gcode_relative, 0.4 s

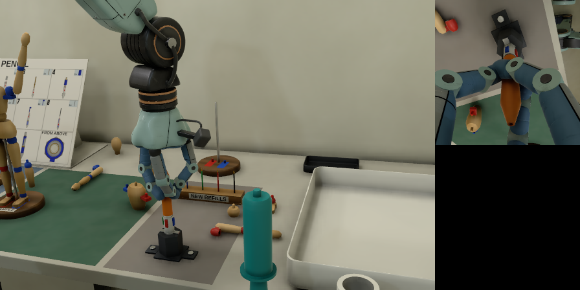R 351 -70 875, 1 0 -100, -80 59 0, 11, tips 0 -11 144, 6 -12 142, 11 13 137. Base. Camera -174 -542 1202, 78 54 -33, 56 -83 -4

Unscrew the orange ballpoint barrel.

G91 G1 X0.1 Y-0.2 Z-1.3 A0.0 B0.0 C0.0 S27.0
M100 (thumb) 0.0 -26.4 12.4
M100 (index) 38.5 22.5 20.7
M100 (middle) -31.3 17.1 17.4
